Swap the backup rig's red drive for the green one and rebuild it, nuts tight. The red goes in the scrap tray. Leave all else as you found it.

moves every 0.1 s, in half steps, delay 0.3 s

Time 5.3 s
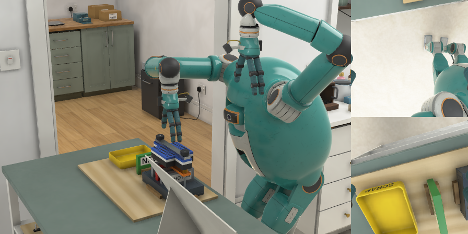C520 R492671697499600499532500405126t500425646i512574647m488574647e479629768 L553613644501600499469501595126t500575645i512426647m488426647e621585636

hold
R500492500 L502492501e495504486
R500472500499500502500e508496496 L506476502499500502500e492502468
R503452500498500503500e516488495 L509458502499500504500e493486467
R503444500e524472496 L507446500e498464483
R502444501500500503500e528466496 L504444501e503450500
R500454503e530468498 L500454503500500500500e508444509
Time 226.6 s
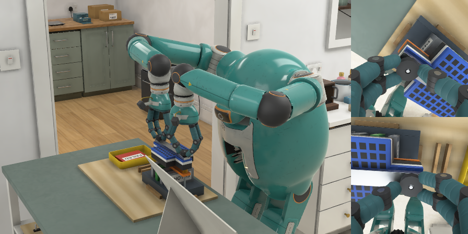C520 R485660660500600500438500579019t500482645i512519646m488517646e465600731 L504660626500600500409500542018t500518645i512482647m488484646e562612580

Rt500498500 Li500497500m500497500
Lt500502500
R500500500500494500500t500497500i500503500m500505500 L500500500500494500500t500504500i500497500m500496501
R500500500500456500500t500493500i500506500m500509500e499498502 L500500500500456500500t500507500i500494500m500492501
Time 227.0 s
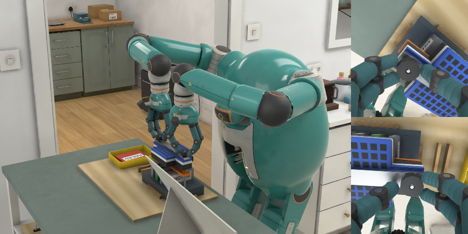C520 R485660660500600500439500579025t500479645i512522646m488520647e465600731 L504660626500600500409500542024t500521645i512479647m488481646e562612580

R502500501498414499500t500493500i500506500 L501500498500414500500e503488500
R500500503498394499500 L501498498500394500500t500504500
R500498503499390502500 L498498499498390499500
R500502503500390500500 L500502500498390499500
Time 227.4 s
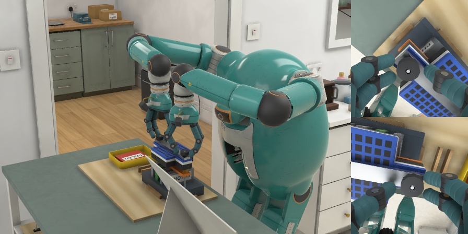C520 R485660660500600500422500563035t500474645i512526647m488526647e465600731 L504660626500600500402500521036t500527645i512474647m488475647e562612580

R499500502500390500500t500503500i500496500m500496500 L501500498500390500500t500496500i500505500m500505500e504486501
R499500502500390500500t500504500i500495500m500495500 L502498497500390500500t500495500
R499498502500390500500t500504500i500495500m500495500 L501498498498390499500t500498500i500501500m500501500
R499502502500390500500t500501500i500499500m500498500e497508500 L503502500498390499500t500496499i500504499m500503499
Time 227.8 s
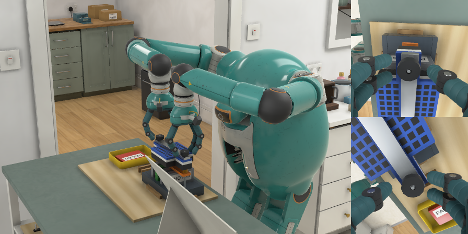C520 R485660660500600500400500496041t500471645i512528647m488529647e464603731 L504660626500600500413500451041t500530646i512471647m488472647e563610580

R499500502500390500500t500506499i500496499m500495499 L500500500500390500500t500499500i500501500m500501500
R500498500500390500500t500502500i500498500m500498500 L502498501500390500500t500494499i500505499m500505499
R500500500500396500500t500506499i500495499m500495499 L502498501498396499500t500498500i500503500m500502500e503484502
R498500499498424499500t500505501i500494501m500496501 L502500501498424499500t500491500i500510500m500510500
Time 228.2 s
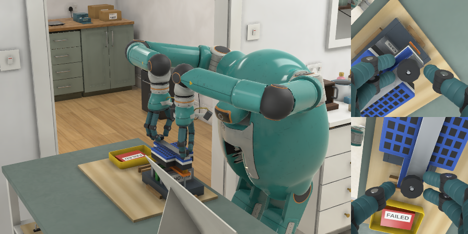C520 R485660661500600500435500424032t500474645i512524646m488524647e463606731 L504660626500600500477500403033t500526645i512475647m488475647e564608580

R499500502500454500500t500505501i500496501m500496501 L500500500500454500500t500497500i500502500m500502500
R500502500500480500500t500498501i500496501m500496501 L500502500500478500500t500501500i500502500m500501500
R500500500500494500500t500501499i500498499m500497499 Lt500497499i500502499m500502499
Rt500507497i500494497m500494497 Lt500491497i500507498m500507498
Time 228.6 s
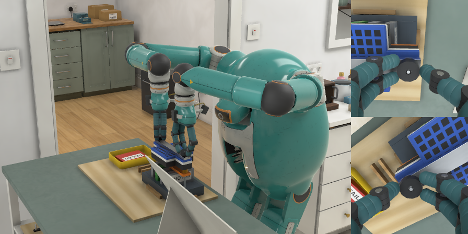C520 R485660661500600499506499400022t500480645i512519647m488519647e463608731 L505660626500600500550500414021t500520645i512482647m488482647e564605581

Rt500513495i500491496m500491496 L500500500t500489497i500508498m500508498
R500500500500506500500t500511496i500492497 L500500500500506500500t500488496i500509497m500509497
R502498501500536500500t500511496i500491497m500490497 L500500500500536500500t500487495i500509497m500509497
R503498500500568500500t500512496 L498500499502568501500i500510497m500510497
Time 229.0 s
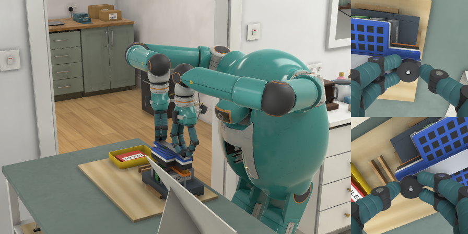C520 R485660661500600499512499401020t500481645i512517646m488518647e463609731 L505660626500600500556500417020t500519645i512482646m488482646e564605581

R501498498500584500500t500514495i500490497m500488496e503486500 L498500499502584501500t500487495
R501500498500588500500t500516494i500489496m500486495 L497500500500586500500m500510497
R500500500500588500500t500517492i500488495m500485494 L499500502500586500500t500487495i500510497e497502500
R500500500500582500500t500518492i500488495m500483494 L499500502502582501500i500510496
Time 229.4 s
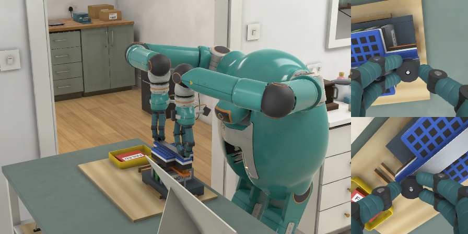C520 R485660661500600499478499403018t500482645i512516646m488518647e463608731 L504660626500600500524500403017t500518645i512484646m488483646e564606580

R498498503502564501500t500517493i500490496m500481493 L499500502500564500500t500484494i500511496m500512496
R497498505502542501500i500492497 L499498502500542500500t500482493i500513495m500513495
R495500507501532498500 L499498502500530500500t500482492m500514495
R495500507501532498500 L499500502500528500500
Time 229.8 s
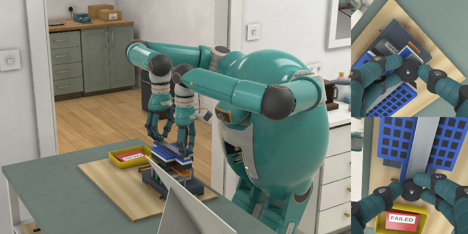C520 R486660660500600499426499433015t500484644i512512645m488520647e463606731 L504660626500600500464500407017t500518645i512484646m488483646e564608580

R500500503500494500500 L500500503500496500500
hold
hold
Rm500479492
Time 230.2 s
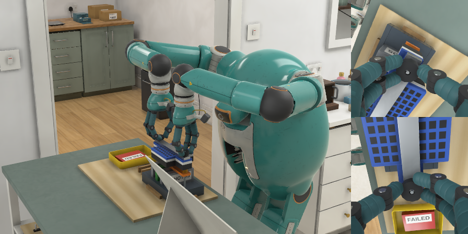C520 R485660659500600499413500450015t500484644i512512645m488520647e463605731 L504660626500600500445500416016t500517645i512484646m488483646e563609580

hold
L500498503500502500500
L498498503500520500500
L497498505500538500500
L498498506500548500500
L499498504500550500500
